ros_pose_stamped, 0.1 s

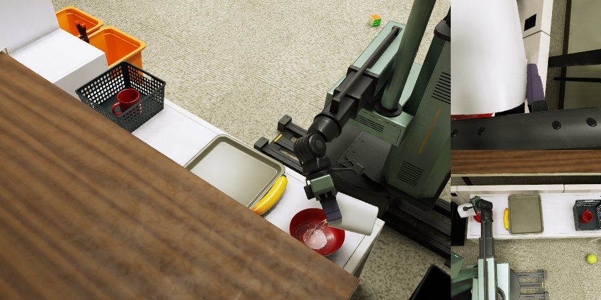R -116 650 605, -71 40 -58, -23 64 73, 8. Camera -316 1333 1546, 43 -53 -73, -78 -63 0
pose: {position: {x: -0.1165, y: 0.6504, z: 0.6049}, orientation: {x: 0.261, y: -0.849, z: -0.332, w: 0.319}}
gripper: {position: 0.0080}

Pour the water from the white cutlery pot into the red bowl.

pose: {position: {x: -0.1105, y: 0.6563, z: 0.6059}, orientation: {x: 0.212, y: -0.862, z: -0.316, w: 0.336}}
gripper: {position: 0.0002}
